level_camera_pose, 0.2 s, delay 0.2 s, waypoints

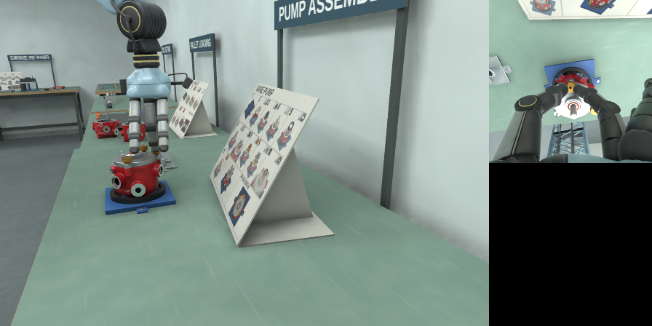R -225 196 871, 1 100 0, 15 0 -99, 8, tips 0 -16 177, 30 126 155, 0 15 179, -30 126 155. Base. Camera 338, -1 28 96, 100 2 0
R444549468501600500515500401008t500500500i500500500m500500500r500500500 B500500500

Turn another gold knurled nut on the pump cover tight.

R444550468501600500437500423007t500500498i500499501m500500498 B499500500
